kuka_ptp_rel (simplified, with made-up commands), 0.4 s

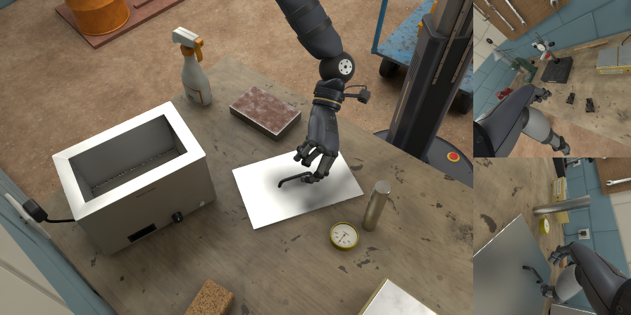R joints 83 93 -138 120 -23 -51 76, 367 -509 63, 19 -60 -78, 97 21 8, 47, tips 15 16 124, 24 78 125, 7 78 125, -10 41 66, -21 40 59. L joints 87 13 -74 99 52 -100 77, 543 -31 338, 0 0 -100, -100 0 0, 96, tips 15 12 123, 21 -106 124, 4 -106 125, -13 -107 122, -28 -104 102. Torso joints 862. Camera 872 -608 827, -58 -5 -81, 4 99 -9

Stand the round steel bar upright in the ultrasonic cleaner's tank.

R: PTP_REL {A1 -5.50, A2 5.96, A3 21.26, A4 8.24, A5 21.56, A6 3.77, A7 -17.14}
R: GRIP(49.4)
R: SET_little({little_x 0.5, little_y -1.0, little_z 1.5})
L: PTP_REL {A1 0.24, A2 0.02, A3 -0.13, A4 -0.30, A5 0.26, A6 0.23, A7 -0.12}
SET_torso({t1 -1.3})
